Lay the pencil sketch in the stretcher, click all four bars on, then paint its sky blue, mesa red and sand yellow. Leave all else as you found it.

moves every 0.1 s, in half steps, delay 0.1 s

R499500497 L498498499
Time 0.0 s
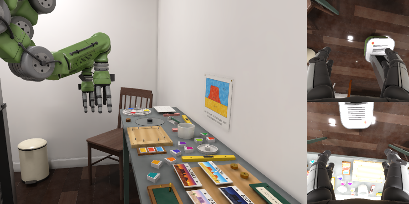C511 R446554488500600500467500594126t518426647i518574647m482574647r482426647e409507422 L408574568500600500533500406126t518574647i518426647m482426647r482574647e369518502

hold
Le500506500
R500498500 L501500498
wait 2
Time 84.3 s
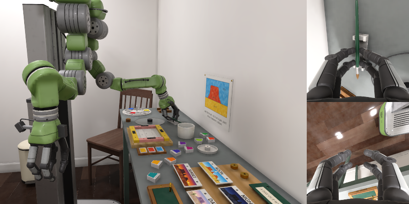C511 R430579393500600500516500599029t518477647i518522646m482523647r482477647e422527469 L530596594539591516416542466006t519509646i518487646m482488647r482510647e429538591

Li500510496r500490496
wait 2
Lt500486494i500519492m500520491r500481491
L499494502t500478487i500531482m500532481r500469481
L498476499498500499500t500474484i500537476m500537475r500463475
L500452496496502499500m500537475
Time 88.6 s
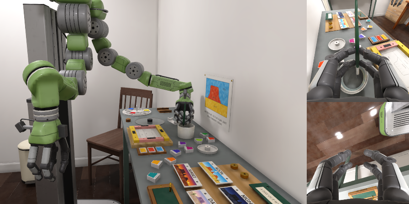C511 R431579393500600500516500599029t518477647i518522646m482523647r482477647e422527469 L536579524487550414401500515004t519508646i518488646m482489646r482509646e471524586

L513496500t499476486m500537475
L469500508
L472494507
L502480501
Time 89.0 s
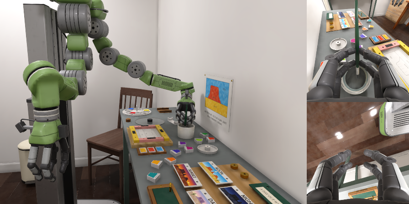C511 R431579393500600500516500599029t518477647i518522646m482523647r482477647e422527469 L538579523487550414401500515004t519508646i518488646m482489646r482509646e473523586

L513462499
L505448498
L492430488
L476424472
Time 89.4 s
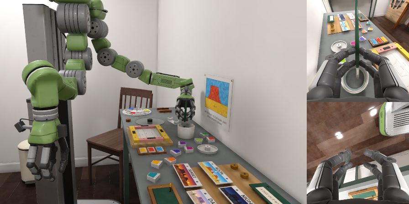C511 R430579393500600500516500599029t518477647i518522646m482523647r482477647e422527469 L538572523487550414401500515004t519508646i518488646m482489646r482509646e472521586

L456448447
L441478425
L434496414
L434498414
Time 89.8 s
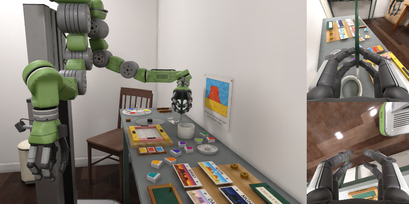C511 R430579394500600500516500599029t518477647i518522646m482523647r482477647e422527469 L531562513487550415401500515004t519508646i518488646m482489646r482509646e463522582

L433500415
L435502416
L436508419
L440518426
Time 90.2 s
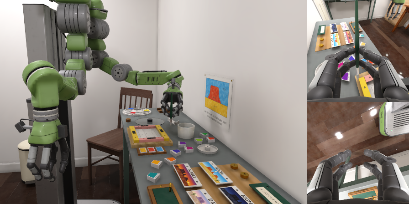C511 R431579393500600500516500599029t518477647i518522646m482523647r482477647e422527469 L517562494487550414401500515004t519508646i518488646m482489646r482509646e454526577

L451540441t500476486i500538475r500465477
L464554454
L473556469
L482544479
